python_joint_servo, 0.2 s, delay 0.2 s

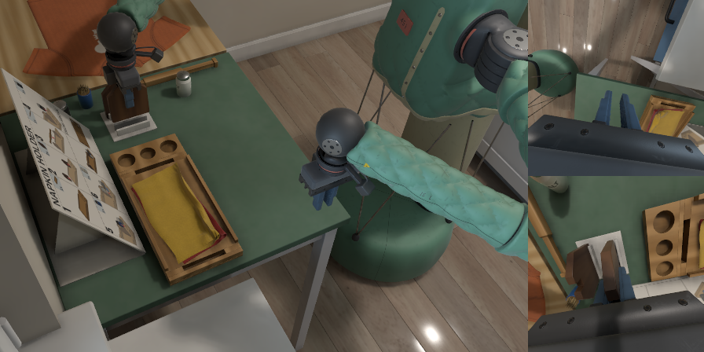R joints 90 35 -86 84 89 -94 49, 900 -169 107, 0 0 -100, -1 100 0, 12. L joints 90 66 -76 119 96 -101 -36, 655 357 183, 0 -1 -100, 100 1 0, 16. Torso joints 532. Base. Camera 1145 902 1129, -34 -54 -77, -88 46 6
right.servo_j([1.573, 0.611, -1.494, 1.469, 1.553, -1.639, 0.851])
right.gripper.move(0.012)
left.servo_j([1.567, 1.159, -1.326, 2.074, 1.677, -1.770, -0.636])
left.gripper.move(0.016)
torso.move(0.532)
base.move(0.000, 0.000, 0.000)

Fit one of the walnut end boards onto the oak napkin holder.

right.servo_j([1.634, 0.505, -1.472, 1.424, 1.596, -1.699, 0.916])
right.gripper.move(0.000)
left.servo_j([1.560, 1.157, -1.314, 2.072, 1.678, -1.776, -0.636])
torso.move(0.530)
base.move(0.000, 0.000, 0.001)
